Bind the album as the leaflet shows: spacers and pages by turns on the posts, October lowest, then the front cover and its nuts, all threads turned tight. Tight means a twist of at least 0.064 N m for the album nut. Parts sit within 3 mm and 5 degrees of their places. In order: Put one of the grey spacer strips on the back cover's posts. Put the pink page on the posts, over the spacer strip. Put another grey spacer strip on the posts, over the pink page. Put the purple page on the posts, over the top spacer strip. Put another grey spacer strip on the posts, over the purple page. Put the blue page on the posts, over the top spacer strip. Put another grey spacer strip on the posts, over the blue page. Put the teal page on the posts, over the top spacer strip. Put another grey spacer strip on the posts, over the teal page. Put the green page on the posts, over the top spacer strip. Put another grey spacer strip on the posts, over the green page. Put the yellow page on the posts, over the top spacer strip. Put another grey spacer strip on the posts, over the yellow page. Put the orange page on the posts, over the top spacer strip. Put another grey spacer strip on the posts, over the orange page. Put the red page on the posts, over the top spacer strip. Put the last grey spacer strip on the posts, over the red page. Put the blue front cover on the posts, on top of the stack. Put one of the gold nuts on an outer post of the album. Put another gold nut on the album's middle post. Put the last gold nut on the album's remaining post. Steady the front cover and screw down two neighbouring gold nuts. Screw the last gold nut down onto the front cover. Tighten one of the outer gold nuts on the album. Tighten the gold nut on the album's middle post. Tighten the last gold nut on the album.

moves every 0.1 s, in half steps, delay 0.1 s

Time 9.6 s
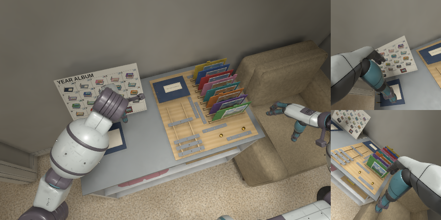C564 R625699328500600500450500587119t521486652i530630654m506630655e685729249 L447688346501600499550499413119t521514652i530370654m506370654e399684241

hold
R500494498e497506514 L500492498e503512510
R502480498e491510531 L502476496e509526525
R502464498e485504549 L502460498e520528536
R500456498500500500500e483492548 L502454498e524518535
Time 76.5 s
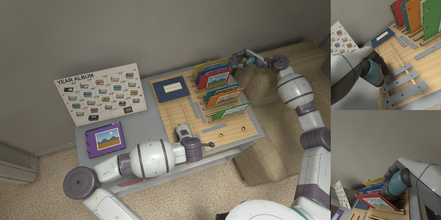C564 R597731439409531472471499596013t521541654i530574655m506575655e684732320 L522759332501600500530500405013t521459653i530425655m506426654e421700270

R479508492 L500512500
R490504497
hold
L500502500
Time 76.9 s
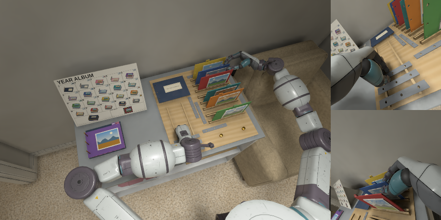C564 R593732437409531473471499596013t521541654i530574655m506575655e684734320 L522762332500600500530500405012t521459653i530425655m506426654e421701270

hold
Rt500503500i500497500m500498500 Lt500499500i500503500m500501501
Rt500506500i500494500m500495500 Li500506500m500504501
Rt500506500i500494500m500495500 Li500506500m500505501
Rt500506500i500493500m500494500 L501504498498500499500i500507500m500506500
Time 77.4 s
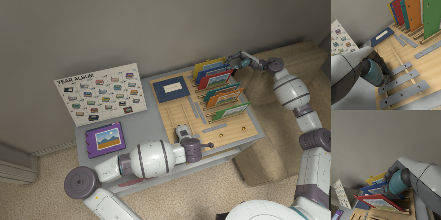C564 R592732437409531473471499596006t521545654i530570655m506572655e684734320 L522761332500600500530500405010t521459654i530429655m506428655e421701270

Rt500506500m500494500 L501504498t500497499i500503499m500501499
Rt500502499i500497499m500499500 Lt500493498i500504498m500501499
Rt501511496i500493497m500498498 Lt500492498i500503498
Rt502520492i499487494m501495496
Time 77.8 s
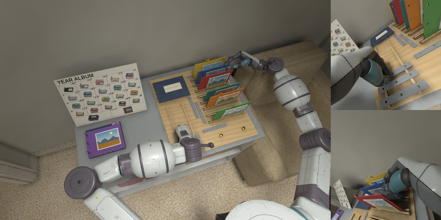C564 R592732437409531473471499596000t521547654i530567655m506568655e684734320 L522761332501600500530499405003t521455653i530434654m506431654e421701270

Rt503526490i499484493m501493496 Lm500501499
R500500500i499484493 Lt501496499i500502499
Ri500483493m500493497 Lt501495499m500502499
Rt503524490 Lt501494498i500503499
R500500500502498501500 Lt501493498
Li500504499
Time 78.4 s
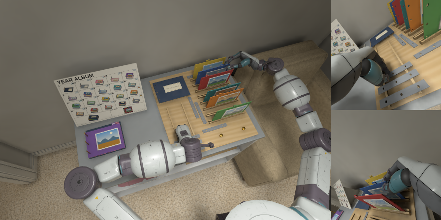C564 R592732437409531473471499596000t522549653i531566655m506568654e684734320 L522761332501600499530499405000t521453652i530435653m505431654e421701270

Lt501492497m501503499
hold
hold
R499500502
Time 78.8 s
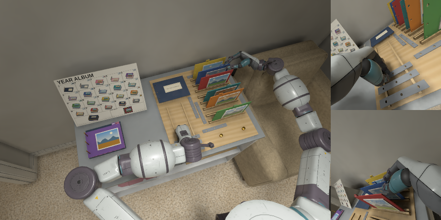C564 R592732437409531472470498595000t522549653i531566655m506567654e684734320 L522761332501600500530499405000t522453652i530436654m506431654e421701270

R498500501
hold
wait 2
R499482502e501486502 L492490500500504500500
R499458502498500499500e501474504 L477476500500508500500
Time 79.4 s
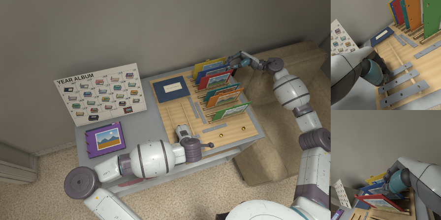C564 R592732437409531472470498595000t522549653i531566655m506567654e684734320 L522761332501600499530499405000t522453652i530435654m506431654e421701270

R500432500494500498500e499460510 L448474500500516500500
R499414498488500497500e499444512 L420480498500524500500
R498402499483502493500e499430512 L399482498500532500500
R498392501480502490500e489422518 L390480500500536500500
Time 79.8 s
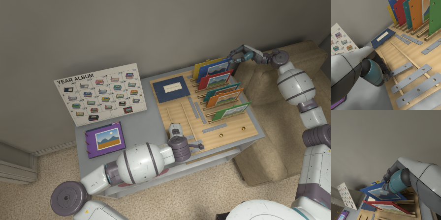C564 R592717437410530470470505595000t522549653i531566655m506568654e684726322 L510757332500600499517499401000t522453652i530435654m506431654e413700257

R499390502478502490500e480420519 L387482501501536498500
R499390502477502491500e474420519 L387482503501536498500
R494390498477502491500e467420520 L385482501501536498500
R483398493476502489500e461420520 L385482501500536500500
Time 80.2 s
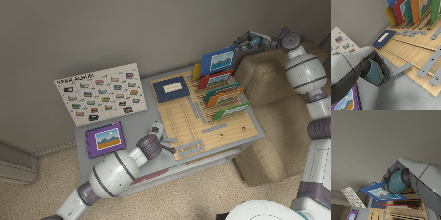C564 R592694437411531467473523594000t522549653i531566655m506568654e680709326 L487753332500600499489499401000t522453652i530435654m506431654e401701229

R457426477473502486500e468432512 L385482501500534500500
R429462463470502487500e477450506 L387484501501534498500
R413502454472502488500 L389482502501536498500
R410526451476502491500 L389482502500536500500
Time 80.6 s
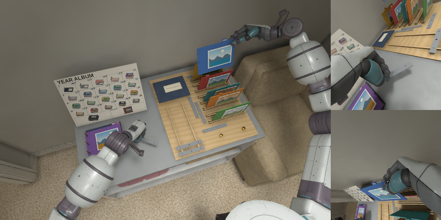C564 R581681431413532462477544587000t522549653i531566655m506568654e674695328 L463749332501600500464500407000t522453652i530435654m506431654e398703211

R412536452479502492500 L389484502499536502500
R414538451479502492500e493496502 L389484502498536501500
R410538449477502491500e486492504 L389482502498536499500
R410536449477502491500e476494512 L390482500500536500500
